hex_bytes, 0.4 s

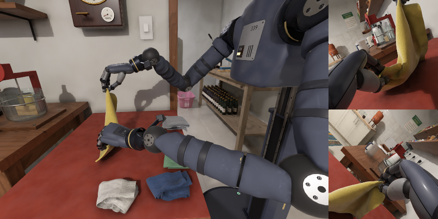R -234 133 609, -49 87 -2, -83 -47 -29, 0, tips 16 48 122, 22 60 126, 4 50 123, -12 50 122, -28 52 110. L -202 293 466, -51 74 43, 77 62 -16, 0, tips 16 -42 123, 20 -56 126, 4 -54 124, -13 -49 122, -28 -52 110. Base. Camera 1161, -1 35 94, 100 3 0

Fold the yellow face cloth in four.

8D566685E7F0897852FFF80080080080080080080080080080080080080080080075E86178C7E378E881FFF800800800800800800800800800800800800800800800800800800
